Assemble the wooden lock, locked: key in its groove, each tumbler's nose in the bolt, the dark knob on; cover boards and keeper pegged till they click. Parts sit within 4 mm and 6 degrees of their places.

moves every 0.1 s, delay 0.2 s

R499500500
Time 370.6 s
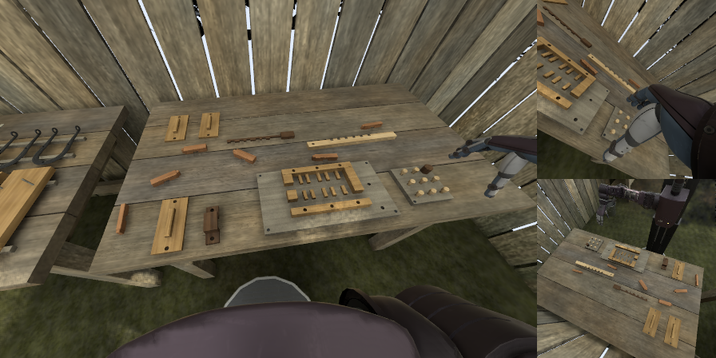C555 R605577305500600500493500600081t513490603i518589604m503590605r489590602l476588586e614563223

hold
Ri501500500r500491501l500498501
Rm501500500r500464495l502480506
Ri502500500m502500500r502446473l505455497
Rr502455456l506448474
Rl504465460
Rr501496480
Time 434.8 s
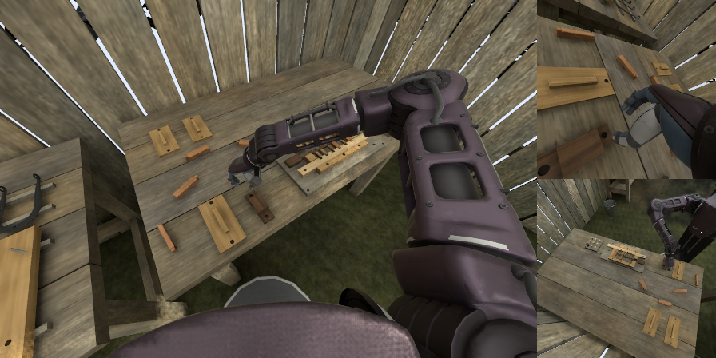C555 R478617326509600496408510538037t512515604i520564605m506564605r492534555l482533550e559544312

R439500510502507504500
R439500509502507503500
R439500509502507503500
R441501509503506503500
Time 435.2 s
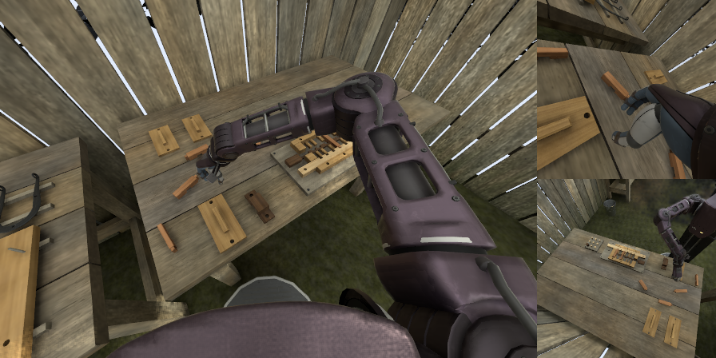C555 R454616330504600497411505546037t512515604i520564605m506565605r492534555l482533550e539546315

R451507508503505503500
R466512506502504502500e475544490
R482511503
hold
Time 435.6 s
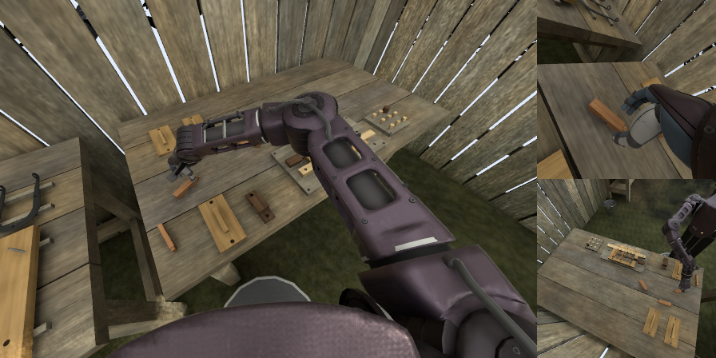C555 R433618333501600499415501552037t512515604i520564605m506565605r492534555l482533550e519553313

hold
hold
hold
hold
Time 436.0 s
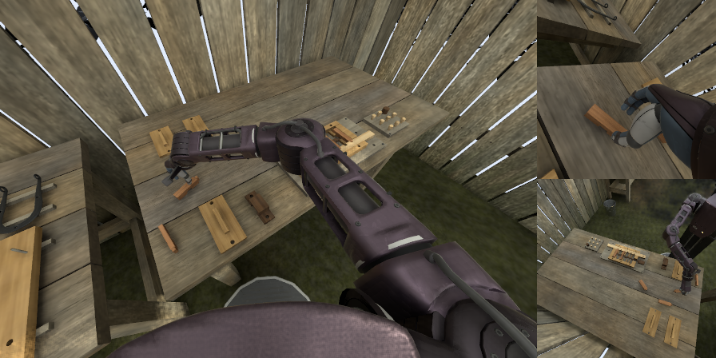C555 R430622334500600500415500553037t512515604i520564605m506565605r492534555l482533550e515564311

hold
hold
R500500500
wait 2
R500499499
hold
R499505498t501503500i499498500m500499500
R496516496500502500500t501507500i499496500m499497500r500500499l500500499e496518496
R495525495t501502500i500499500m500499500r500499500l500500501e494528493
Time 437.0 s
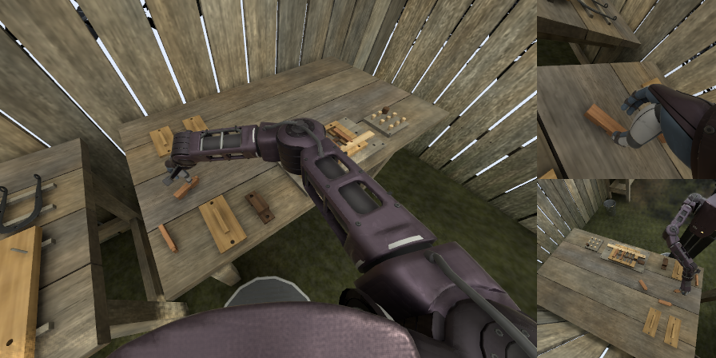C555 R431622334500600500415500553037t512515604i520564605m506565605r492534555l482533550e516564311

R496526496500502500500t500506500i500497500m500497500r500500499l500500499e496530492
R499519499t500497500i500501500m500499500r500500501l500500501e499523493
R500510499
Ri500501500
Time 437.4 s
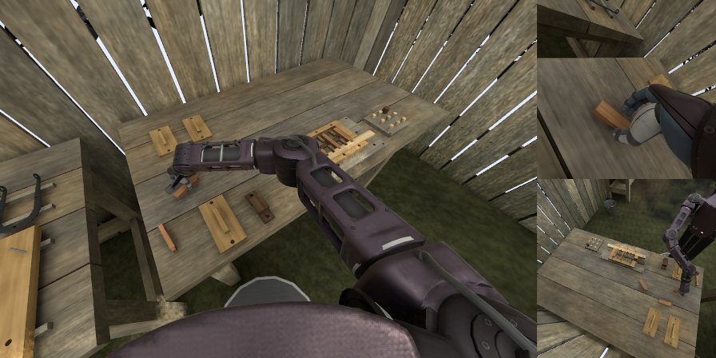C555 R429630333500600500417500555029t513520604i520561605m505562605r492534555l482533549e514572309

hold
Rt500511501i500488500m500489501
hold
Rt500511500i500489500m500490500
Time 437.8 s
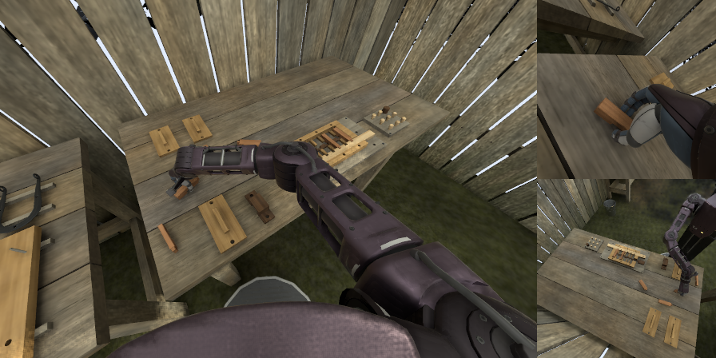C555 R429631333500600500417500555033t513516604i520562605m505561605r492534556l482533550e514575308

Rt500503499i500498499m500499499r500500499
Rt501508497i499497498m500498497r500500498l500500498
Rt501510496m500497497l501500498
R499492499t501512497i499494499m500494498r500500497
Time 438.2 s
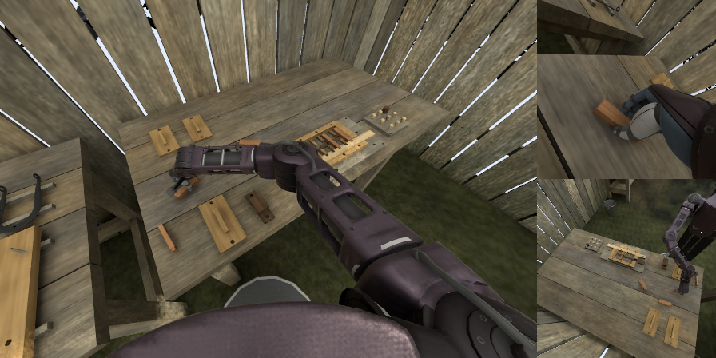C555 R429631333500600500417500555019t513522605i520554606m505554606r492534555l482533550e514575308

R499478499l501501498e503497502
R503463501501502500500t501510498r500500498l501500498
R511453503500505500500r500500498l500500498
R521456507500510500500e521473512
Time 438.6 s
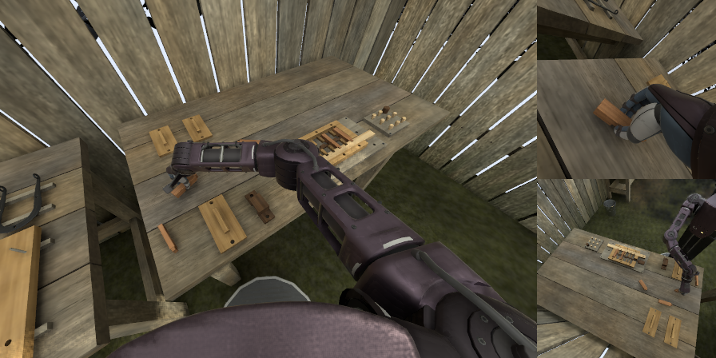C555 R429626333500600500417500555018t513524604i520554606m506554605r492534552l483533548e514574308

R532471510500516500500i499494498r500500498l500500498e527480511
R539488512500520499500e529488509
R542498513500521499500r500500498l500501498
R542500514500521500500
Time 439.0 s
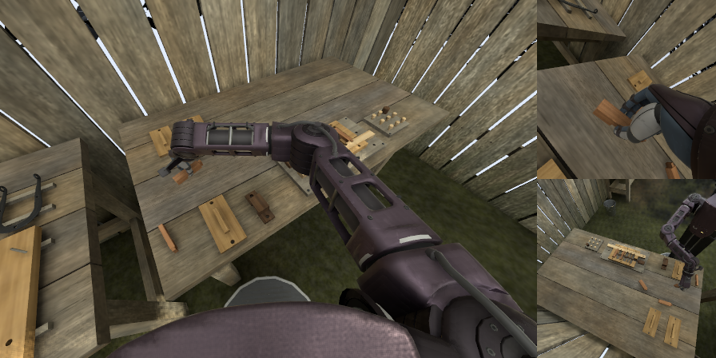C555 R438612336500600500427500568018t513523605i520553606m506554605r492534550l482533546e522567312

R542500514500521500500e530494504
R541500514500521500500r500501499l500501499e527483504
R541499513500521499500e524474504
R541500513500521499500e521472503
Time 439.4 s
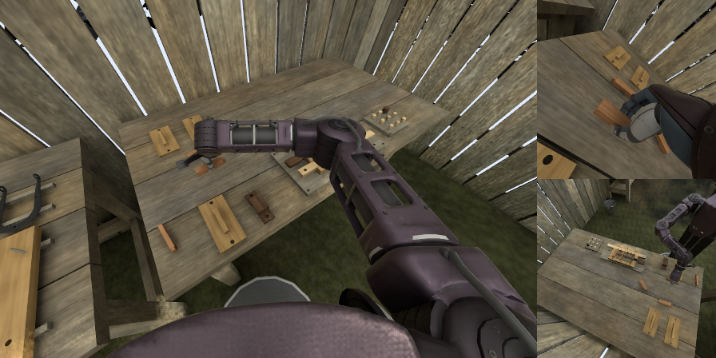C555 R455612342500600500449500586018t513523605i520553606m506554605r492534549l482534544e534565314

R541499513500521499500e521474501
R541499514500521500500r499501499l500501499
R541499513500520500500
R541501513499521499500
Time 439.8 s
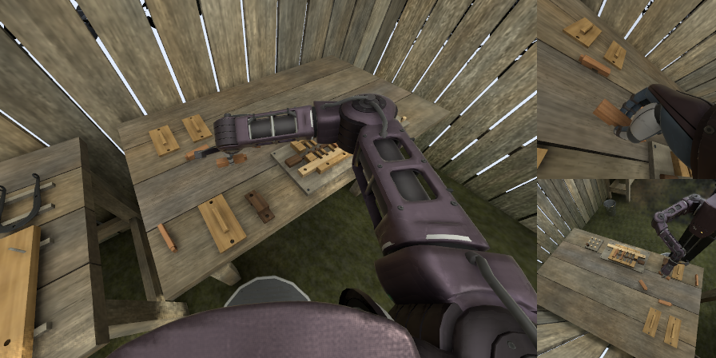C555 R471612347500600500475500597018t513523605i520553606m506554605r492535548l482535543e543555315

R541499514500521499500
R540499514500521499500
R541500513500521500500
R541500513500521500500
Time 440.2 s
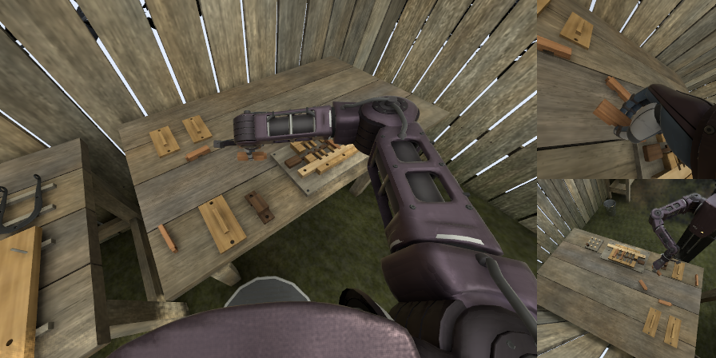C555 R488613353500600500504500600018t513523605i520553606m506554605r491535547l482536543e551555315

R541500513500521500500
R541498514500521499500
R541499513500520499500e493442496
R541499513500521499500
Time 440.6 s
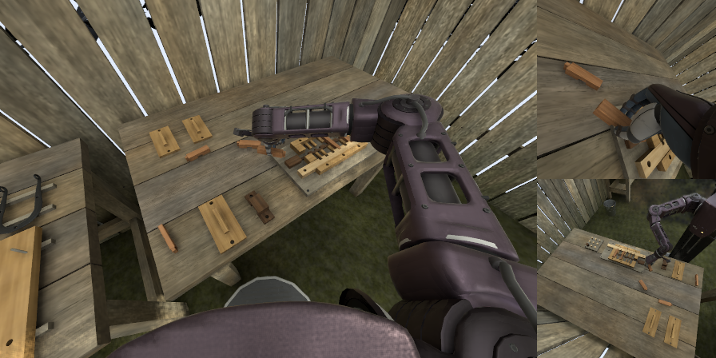C555 R504613358499600500532501595018t513523605i520553606m506554605r491535547l482536543e558553313

R543496515501522499500e497468496
R542500513500522500500e507494497
R542499514500521500500e507498498
R541500513500520499500e509503498
